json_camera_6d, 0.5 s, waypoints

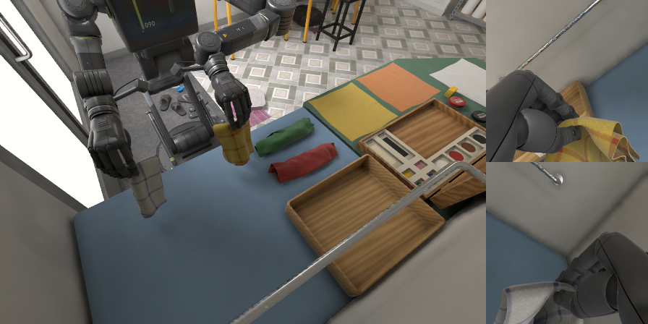R -262 21 553, 21 86 46, 33 38 -86, 0, tips 15 37 125, 21 51 126, 4 49 126, -13 47 121, -27 49 109. L -24 -103 641, 25 86 45, -39 -34 86, 0, tips 16 -37 126, 22 -53 126, 3 -50 127, -13 -47 122, -28 -49 109. Base. Camera 663, -2 -57 -82
{"right": {"position": [-0.262, 0.021, 0.553], "rotation": [0.920, -0.334, 0.205, 0.330, 0.380, -0.864], "gripper": 0.000, "thumb": [0.015, 0.037, 0.125], "index": [0.021, 0.051, 0.126], "middle": [0.004, 0.049, 0.126], "ring": [-0.013, 0.047, 0.121], "little": [-0.027, 0.049, 0.109]}, "left": {"position": [-0.024, -0.103, 0.641], "rotation": [-0.889, 0.387, -0.245, -0.386, -0.343, 0.857], "gripper": 0.000, "thumb": [0.016, -0.037, 0.126], "index": [0.022, -0.053, 0.126], "middle": [0.003, -0.050, 0.127], "ring": [-0.013, -0.047, 0.122], "little": [-0.028, -0.049, 0.109]}, "base": [0.000, 0.000, 0.000]}

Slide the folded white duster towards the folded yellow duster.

{"right": {"position": [-0.197, -0.011, 0.544], "rotation": [0.892, -0.384, 0.239, 0.391, 0.388, -0.835], "gripper": 0.000, "thumb": [0.015, 0.047, 0.122], "index": [0.020, 0.044, 0.124], "middle": [0.004, 0.046, 0.124], "ring": [-0.013, 0.047, 0.121], "little": [-0.027, 0.049, 0.109]}, "left": {"position": [0.026, -0.126, 0.620], "rotation": [-0.885, 0.392, -0.252, -0.405, -0.379, 0.832], "gripper": 0.000, "thumb": [0.017, -0.059, 0.118], "index": [0.021, -0.042, 0.122], "middle": [0.004, -0.042, 0.123], "ring": [-0.013, -0.047, 0.122], "little": [-0.027, -0.050, 0.109]}, "base": [0.000, 0.000, 0.000]}
